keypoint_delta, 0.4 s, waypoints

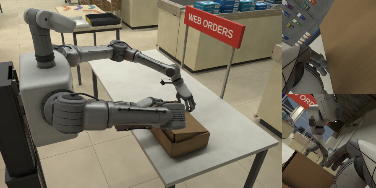R 105 761 1071, 61 74 29, 67 -68 31, 54, tips 13 17 134, 25 86 135, 6 89 135, -11 85 132. L 283 814 1188, 15 98 9, -54 0 84, 59, tips 13 -14 134, 24 -88 136, 7 -91 135, -11 -94 131. Base. Camera 1696, 2 52 85, 100 -3 0

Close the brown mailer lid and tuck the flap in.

R501503501506496501499501498t500504499i500500500r500500500 L499502499506499491495499509t500493499i500502499m500500499r500500500 B500500500
